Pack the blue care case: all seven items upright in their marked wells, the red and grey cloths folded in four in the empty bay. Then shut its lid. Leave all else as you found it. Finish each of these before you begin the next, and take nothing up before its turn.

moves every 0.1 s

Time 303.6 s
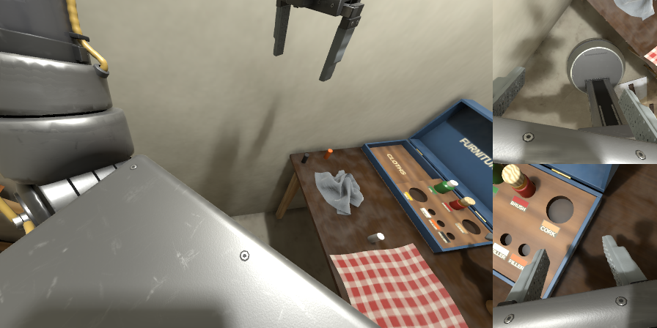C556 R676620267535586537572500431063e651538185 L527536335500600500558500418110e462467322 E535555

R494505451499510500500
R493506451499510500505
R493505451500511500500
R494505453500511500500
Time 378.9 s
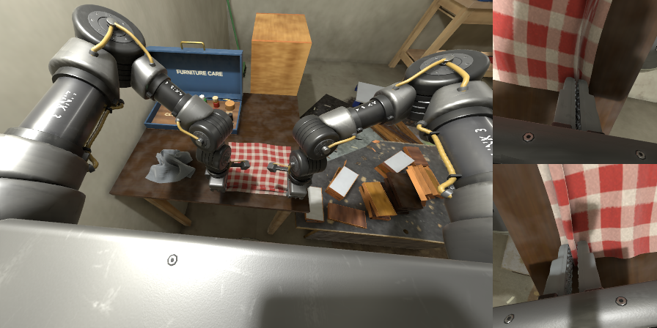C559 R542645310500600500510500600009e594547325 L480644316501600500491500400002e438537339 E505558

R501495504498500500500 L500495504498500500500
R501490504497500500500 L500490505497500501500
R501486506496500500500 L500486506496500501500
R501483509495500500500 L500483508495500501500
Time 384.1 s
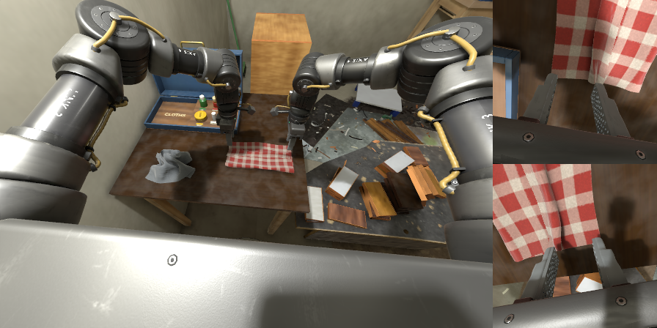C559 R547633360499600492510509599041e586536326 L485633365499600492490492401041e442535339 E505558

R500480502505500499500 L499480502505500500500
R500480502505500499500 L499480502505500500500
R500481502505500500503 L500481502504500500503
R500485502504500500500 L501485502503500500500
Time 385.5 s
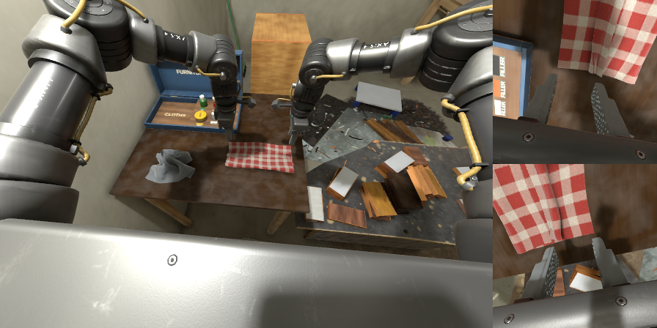C559 R547625359500600501510499600041e590529324 L485625365500600501490501400041e437527338 E505558

R495515481503500500483 L501516479503500499483
R494516480503500500500 L501516477503500500500
R494517480503500500491 L500516477503500500491e497506501
R495516480503500500500 L501517477503500500500
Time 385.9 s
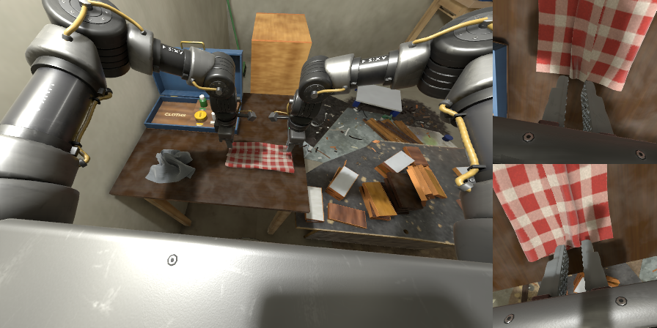C559 R544631352500600505510495599015e592533324 L486631356500600505490505401015e435531338 E505558

R496517482502500500497 L501517480502500499497
R496517487502500500500 L501517486
R498518493 L500518492501500500500
R499518497 L500518496
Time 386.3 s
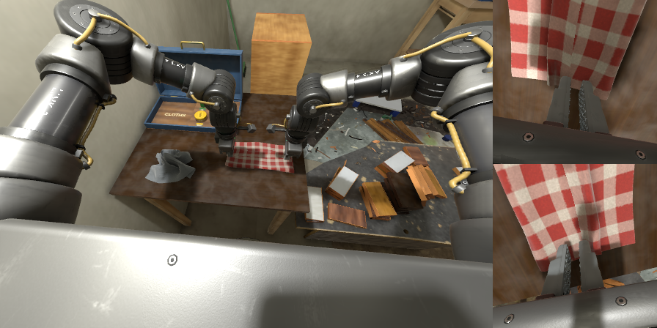C559 R543638346501600508510492599012e593538325 L486638350501600507491507401012e435535339 E505558

R500515499 L500515499
R500511500 L500511500
R500508500 L500508500
R500506500 L500506500
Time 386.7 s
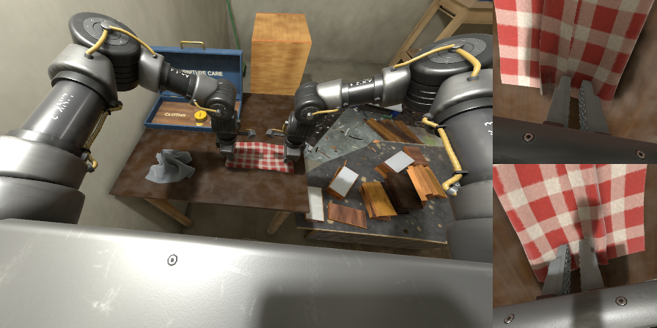C559 R543643346500600508510492599012e592541325 L486643350501600508490508401012e435539339 E505558

R500504500 L500504500
R500502500 L500502500
R500501500 L500501500
hold
hold
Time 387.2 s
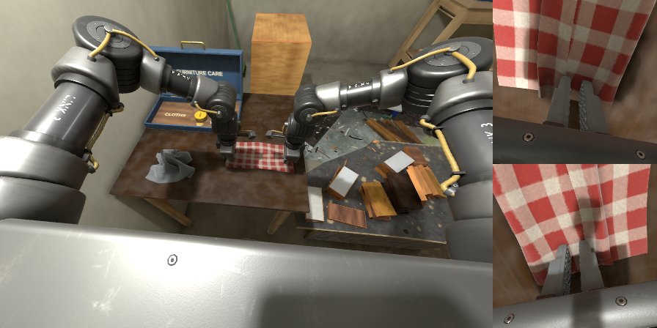C559 R543644346500600508510492599012e592542325 L486644350501600508490508401012e436540340 E505558

R500501500499500500505 L500501501500500500505
R500501501499500500510 L500501502499500500510
R500501502 L500501502
R500501503499500500505 L500501502498500500505
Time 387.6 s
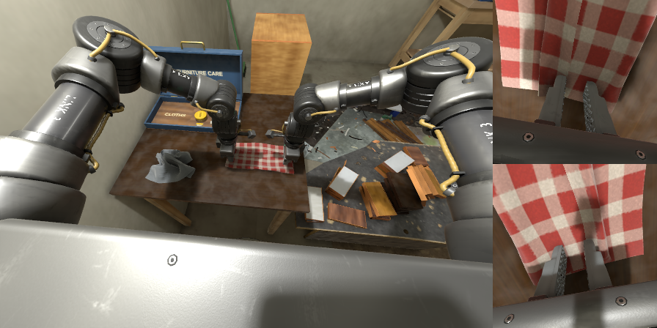C559 R543644347500600507510493599026e592542326 L486644351501600507490507401026e436540340 E505558

R500501504 L500501503
R500501504498499500505 L500501504499500500505
R500501503 L500501504499500500500
R501501503499500500505 L500501503499500500505
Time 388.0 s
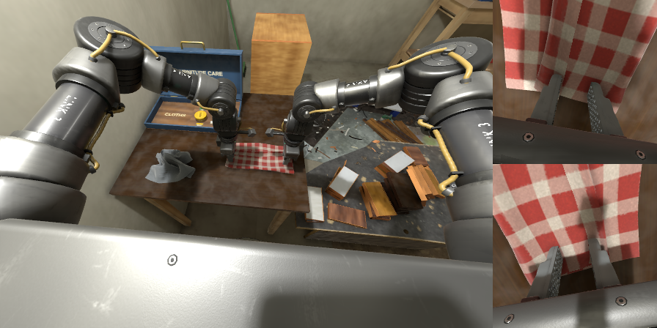C559 R543644348500600505509495599036e591542326 L486644352501600504490504401036e436540340 E505558

R501501503 L500501503
R501501504500500500505 L501501503500500500505
R500501504 L501501504
R500501504499500500505 L500501504499500500505
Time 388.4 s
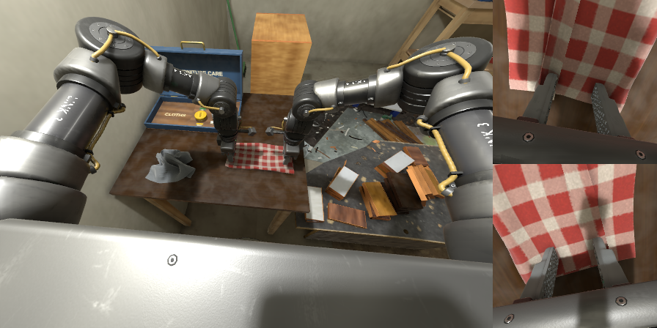C559 R543644349500600504509496600046e591543326 L486644353500600504490504401046e436540340 E505558

R500501503 L500501504
R501501503500500500505 L500501503499500500505
R501500504 L500501503
R501500504500500500500 L501501503
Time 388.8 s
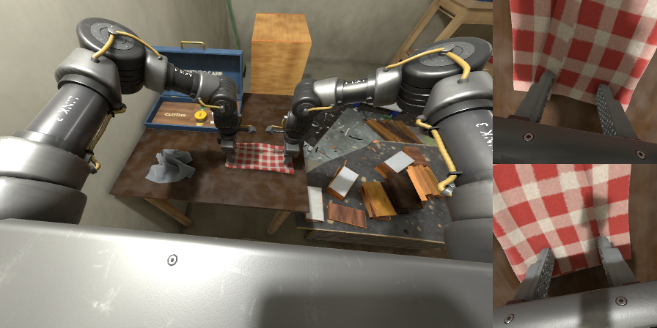C559 R543644351500600503509497600052e590543326 L486644354500600502490503400052e437541340 E505558

L501501503
R500501502 L500501503
hold
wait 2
R500498501 L500499500
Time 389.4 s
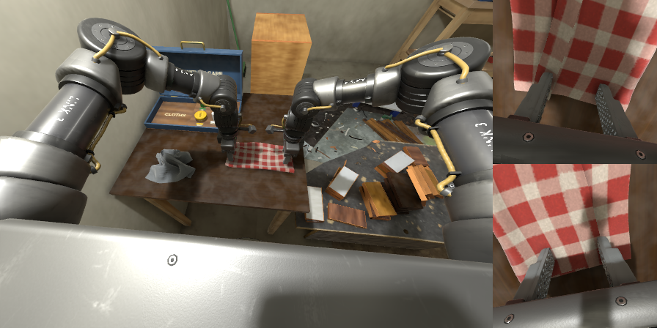C559 R544644351500600503509497600052e590543326 L486644355500600502490502400052e437541340 E505558

R500496501 L500496500
R500491500 L500491501
R500487498 L500486500500500500497
R500486494 L500486495e498488499
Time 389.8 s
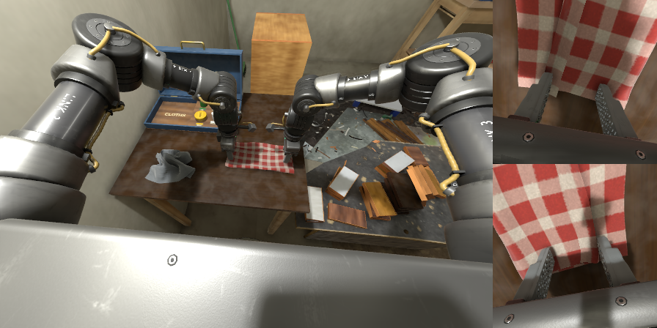C559 R543641351500600503509497600052e590540325 L486641355500600503490503400052e436539339 E505558

R500489489500500500495 L499490490500500500496e497490499
R499494484 L499494487e498492499
R499498481499500500493 L499498485500500500497
R498499480 L499500484499500500500
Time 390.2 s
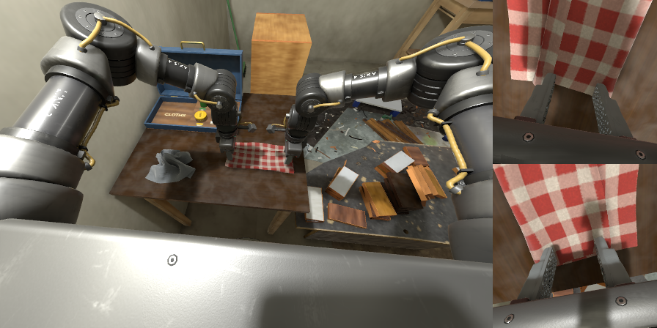C559 R543638345500600503509497600045e592538325 L486638350500600503490503400045e435535339 E505558

R499500479499500500497 L499500483499500500497
R499502480 L499502484
R500505483 L499505486
R500509489 L499509491
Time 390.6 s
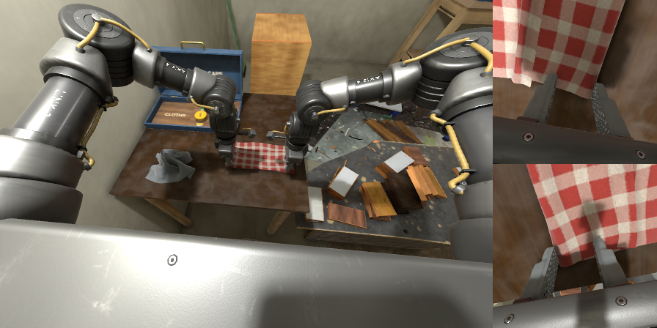C559 R543639338500600502509498600042e594539325 L486639344501600502490502400042e434536339 E505558

R500512495 L499511496
R500511499 L500511499
R500509501 L500509500
R500506500 L500506500
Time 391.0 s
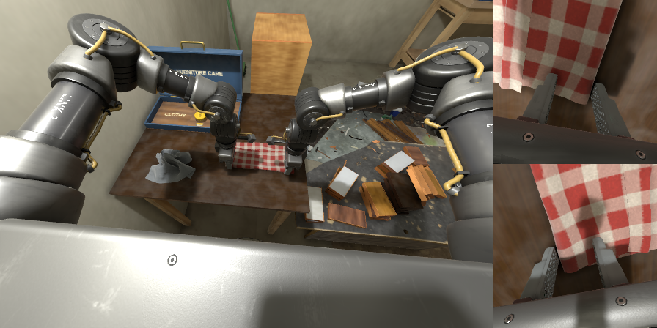C559 R543643337501600502509498600042e594542325 L486643343500600502490502400042e435539339 E505558

R500504499 L500504500
R500503500 L500503500
L500502500
hold
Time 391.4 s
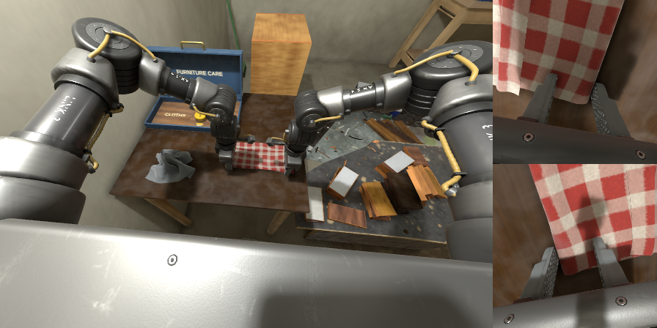C559 R543645337500600502509498600042e593543325 L486645343500600502490502400042e435541340 E505558

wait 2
R500501500500500500495 L500501501500500500495
R500501501500500500490 L500501501500500500490
R500501502 L500501502
R500501503500500500493 L500501502499500500494
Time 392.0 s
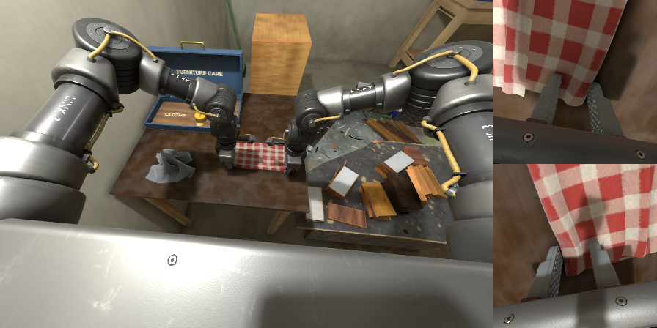C559 R543645337501600502509498600032e593543325 L486644344500600502490502400032e435541340 E505558

R500501503 L501501503
R500501504500500500495 L501501503500500500495
R500501504 L500501503
R500500503500500500495 L500501503500500500495
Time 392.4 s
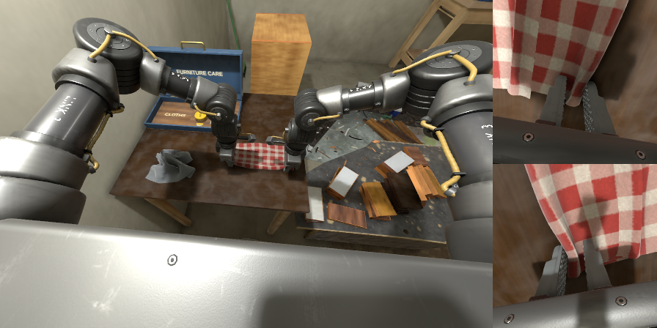C559 R543645338501600502509498600021e593543325 L486644345500600502490502400021e435541340 E505558

R500500503 L500501504
R500501503500500500495 L500501504500500500494
R500501503 L500501503
R501501503500500500494 L500502503499500500494
